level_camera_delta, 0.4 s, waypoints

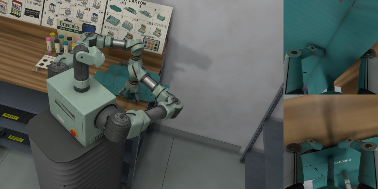R 64 1225 1297, -4 99 17, -58 -16 80, 45, tips 0 -31 133, 29 11 132, -26 15 132. L 79 1231 1504, 2 100 4, -74 -2 67, 45, tips 0 32 133, 23 -14 131, -28 -16 133. Base. Camera 1232, 7 68 73, 99 -11 0

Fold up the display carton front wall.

R499492506517490526503t500499500i499506500m498501501 L499506499500500501511t500500499i517496507m500500499 B500500500
